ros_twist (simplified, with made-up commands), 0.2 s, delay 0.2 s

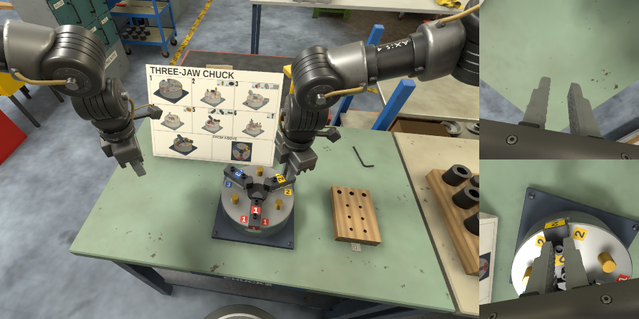R 485 -132 135, 0 0 -100, -93 -37 0, 12. L 479 250 172, 0 0 -100, -90 -44 0, 22. Base. Camera 126 0 647, 62 0 -78, -1 -100 0

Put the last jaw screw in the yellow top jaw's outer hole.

right_twist: {linear: {x: -0.001, y: -0.001, z: -0.002}, angular: {x: 0.00, y: 0.00, z: 0.00}}
right_gripper: {position: 0.022}
left_twist: {linear: {x: 0.000, y: 0.000, z: 0.000}, angular: {x: 0.00, y: 0.00, z: 0.00}}
left_gripper: {position: 0.022}
cmd_vel: {linear: {x: 0.000, y: 0.000}, angular: {z: 0.00}}
